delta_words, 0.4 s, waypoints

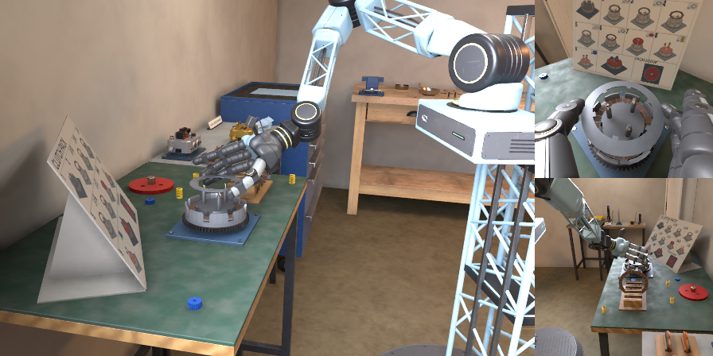R -103 383 1181, -77 47 -44, -50 -1 87, 127, tips 0 -77 176, 30 106 172, 0 74 178, -30 95 176. Base. Camera 1353, 1 30 95, 100 -3 0

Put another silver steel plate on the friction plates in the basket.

R left 2 down 11 away 1 tipaway 1 ccw 1 close 15t500516502i500502499m500475501r500501499 B500500500
